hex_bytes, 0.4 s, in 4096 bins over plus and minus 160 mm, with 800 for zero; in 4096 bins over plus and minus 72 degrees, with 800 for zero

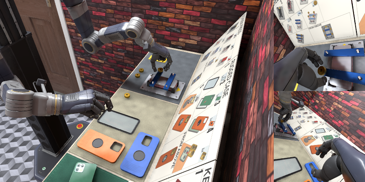R -132 492 468, 51 85 15, 81 -53 24, 37, tips 15 20 125, 24 73 125, 6 73 125, -10 40 66, -21 39 59. L 94 567 810, 0 100 -1, -98 -1 -19, 33, tips 15 -22 125, 24 -71 125, 7 -71 125, -10 -41 64, -22 -40 58. Base. Camera 635, -2 66 75, 100 3 0

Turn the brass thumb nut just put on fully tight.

7FC8028048008008009CE8008008008008008008008008008008008008008008008007FC7F880680241DA6F80080080080080080080080080080180E816807800813800800800
